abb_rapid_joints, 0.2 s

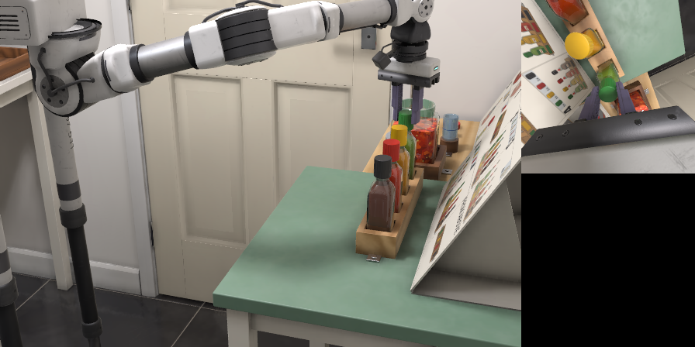R joints 11 108 -102 62 -69 89 162, 846 221 173, 0 0 -100, -92 39 0, 29. Torso joints 587. Base. Camera 892 -1272 712, -21 89 -41, 98 22 -3
MoveAbsJ [10.6,108.0,-101.8,61.8,-68.7,88.6,162.2], vmax, fine, tool0;
g_MoveTo 29.2;
Set_torso [586.7];
Set_base [0.0,0.0,0.0];

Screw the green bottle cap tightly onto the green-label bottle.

MoveAbsJ [11.0,108.3,-102.0,62.7,-68.6,87.8,165.4], vmax, fine, tool0;
g_MoveTo 40.2;
